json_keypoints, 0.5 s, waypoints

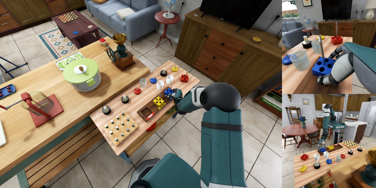R 482 470 38, -1 71 -70, 100 3 2, 40, tips 15 9 124, 15 85 125, 7 43 74. Base. Head 50 57. Camera -15 227 805, 35 42 -84, 77 -64 0
{"arm": {"points": [483.4, 385.0, 121.9, 452.1, 469.5, 37.0, 512.4, 471.5, 38.3], "thumb": [15.1, 8.9, 124.1], "index": [15.4, 85.1, 125.3], "middle": [6.6, 43.2, 74.3]}, "base": [0.0, 0.0, 0.000], "head": [0.872, 0.995]}

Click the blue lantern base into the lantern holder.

{"arm": {"points": [483.5, 384.9, 122.1, 464.2, 469.7, 37.5, 500.5, 471.0, 38.2], "thumb": [17.0, 39.4, 119.1], "index": [17.2, 56.0, 120.3], "middle": [6.6, 43.2, 71.3]}}
